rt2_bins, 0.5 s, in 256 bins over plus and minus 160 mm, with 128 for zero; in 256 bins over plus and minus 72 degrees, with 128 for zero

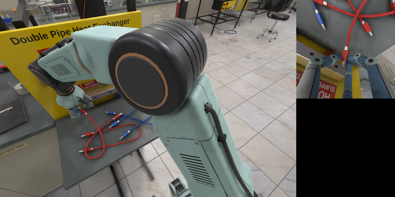R 512 239 1009, 23 1 -97, -8 100 -1, 15, tips 0 -21 145, 13 7 143, -1 10 139. Base. Head -31 46. Camera 44 168 1462, 59 -36 -72, -52 -86 0

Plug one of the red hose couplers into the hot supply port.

0 128 128 128 128 128 128 216 128 126 129 132 130 131 118 126 133 128 128 128 128 128
